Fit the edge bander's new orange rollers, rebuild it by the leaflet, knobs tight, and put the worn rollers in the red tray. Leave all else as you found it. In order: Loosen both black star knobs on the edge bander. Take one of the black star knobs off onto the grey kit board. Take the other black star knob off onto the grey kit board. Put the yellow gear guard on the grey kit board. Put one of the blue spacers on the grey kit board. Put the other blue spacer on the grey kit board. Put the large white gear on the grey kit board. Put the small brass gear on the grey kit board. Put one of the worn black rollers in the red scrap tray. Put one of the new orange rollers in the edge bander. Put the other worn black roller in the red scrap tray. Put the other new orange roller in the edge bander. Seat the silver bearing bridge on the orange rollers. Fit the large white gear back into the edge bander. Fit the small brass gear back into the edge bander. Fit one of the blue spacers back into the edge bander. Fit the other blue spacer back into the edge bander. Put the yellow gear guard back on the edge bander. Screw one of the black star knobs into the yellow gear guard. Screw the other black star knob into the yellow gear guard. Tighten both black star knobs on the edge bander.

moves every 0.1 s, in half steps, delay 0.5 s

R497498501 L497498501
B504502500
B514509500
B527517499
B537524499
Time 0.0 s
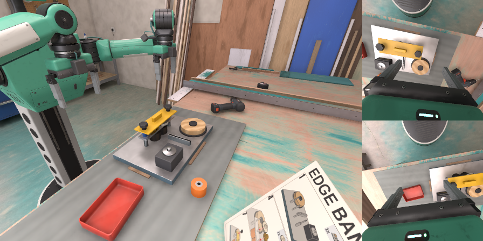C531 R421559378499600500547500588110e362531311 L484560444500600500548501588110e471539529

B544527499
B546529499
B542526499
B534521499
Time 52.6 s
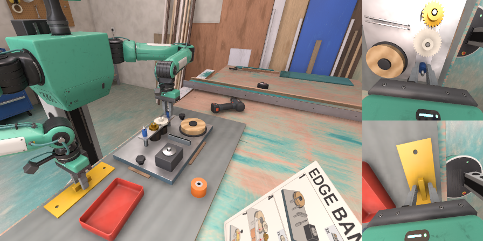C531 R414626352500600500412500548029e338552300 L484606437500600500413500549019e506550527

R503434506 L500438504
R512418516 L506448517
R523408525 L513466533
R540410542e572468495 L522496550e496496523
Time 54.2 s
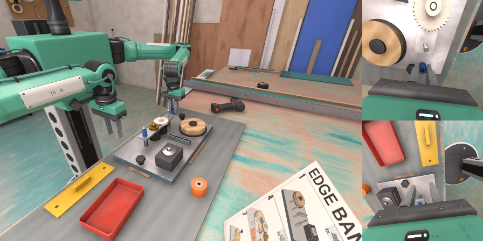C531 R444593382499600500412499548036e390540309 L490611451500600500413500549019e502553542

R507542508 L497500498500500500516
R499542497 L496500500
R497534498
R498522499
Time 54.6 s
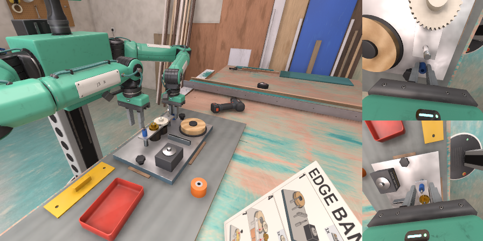C531 R459595397499600500412499548036e408540320 L491618451500600500413500549019e501556542

R497514501
R498506499
hold
R497500498
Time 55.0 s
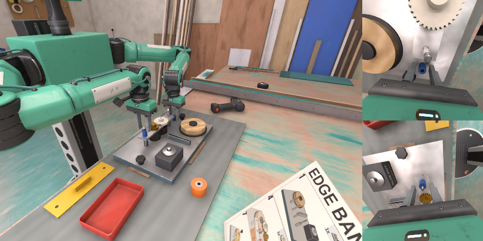C531 R461603399500600500412500548036e409545321 L490619451500600500413500549035e501556542

R496500500500500500464
hold
hold
hold
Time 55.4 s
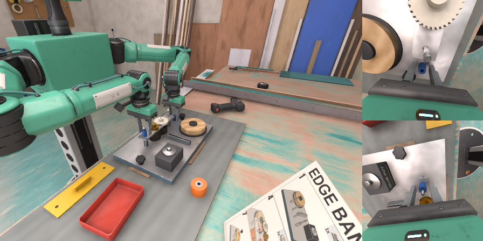C531 R461606399500600500412500548036e409546321 L490619451500600500413500549035e501556542

hold
hold
hold
hold
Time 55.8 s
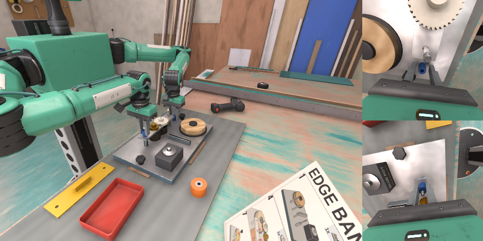C531 R461606399500600500412500548019e409547321 L490619451500600500413500549035e501556542

R498498499 L498498499
hold
L497498498
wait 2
R497492498 L497490501
R496482500 L497482501
R497470501 L498472499
R498458499 L498462499500500500505
R498444499 L498446499
R498438496e497462498 L496432495
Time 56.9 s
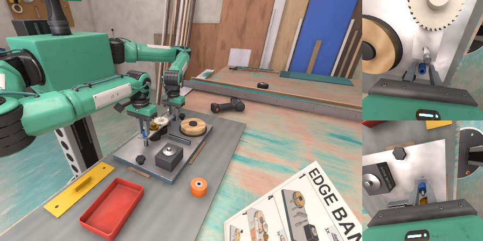C531 R461606399500600500412500548019e409546321 L490619451500600500413500549035e502556542

R501448482 L489416482
R506466462 L481408466e516454456
R511490442 L468422440
R513514429 L458448418
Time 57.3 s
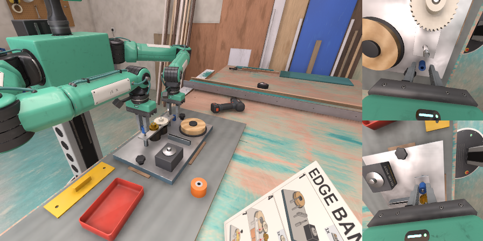C531 R461599399500600500412500548019e409542321 L490612451500600500413500549040e502553542

R513546438 L448486405
R508570458 L449516408
R503580479 L462546434
R502576489 L480556463
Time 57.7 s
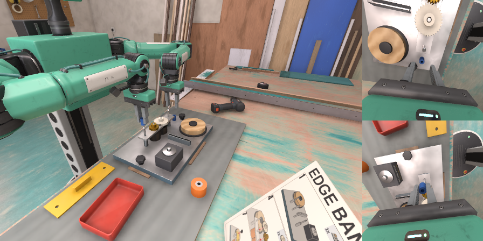C531 R462590394500600500412500548019e405538318 L488595446500600500413500549040e505544534

R499564497e499532502 L491548488
R500552500e502524504 L497530498
R499540502e500518500 L497516501
R497534501 L497510501
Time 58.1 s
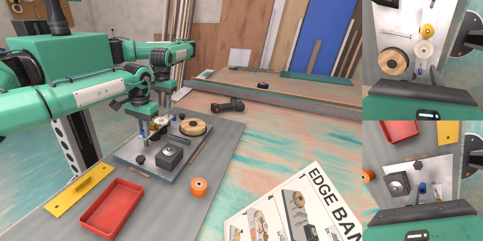C531 R465601382500600501412499548019e400545315 L478594427500600501413500549040e508546513

R498522499 L499502502
R500514500 L499500502500500500460
R499506502
R497502501500502500516
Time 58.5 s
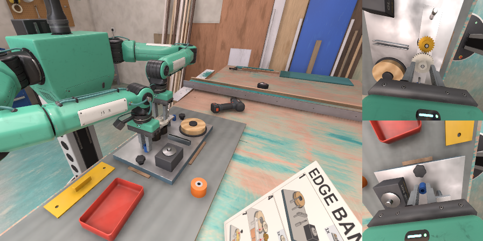C531 R465614381500600500412499548019e400551315 L477603424500600500413500549040e508550511

R497500501 L497500501
R497500501500500500500
hold
hold
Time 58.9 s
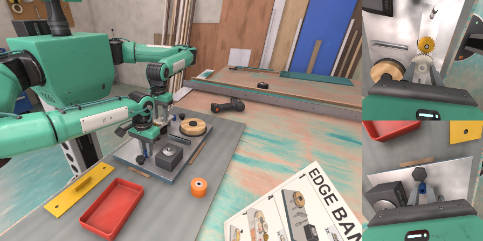C531 R465619381500600500412500548019e400553315 L477604424500600500413500549030e508551511

hold
R499490502 L497496501
R499482502 L496490500
R499470502 L496482500
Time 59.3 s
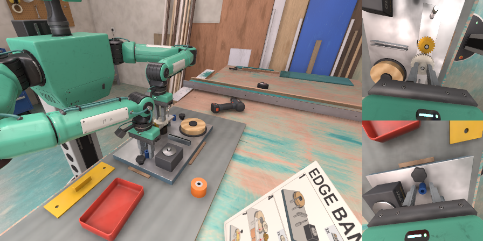C531 R465620381500600501412500548035e400553315 L477604424500600500413500549023e508551511

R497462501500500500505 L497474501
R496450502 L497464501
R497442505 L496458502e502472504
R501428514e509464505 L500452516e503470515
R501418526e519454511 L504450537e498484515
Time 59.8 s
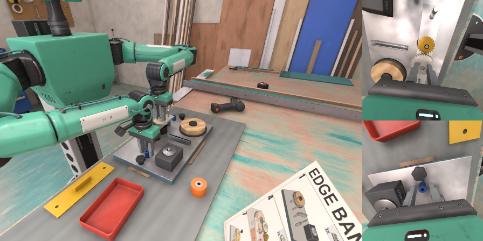C531 R465616381500600501412499548035e400552315 L477603424500600500413500549023e508550510

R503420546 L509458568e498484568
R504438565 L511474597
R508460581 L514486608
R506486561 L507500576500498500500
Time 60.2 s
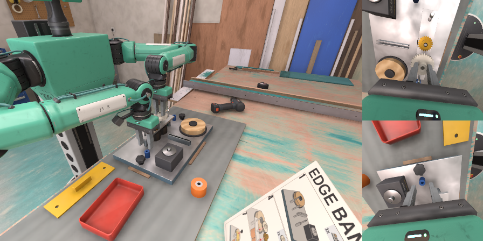C531 R465605382500600501412499548040e401546315 L476595425500600500413500549024e508545512

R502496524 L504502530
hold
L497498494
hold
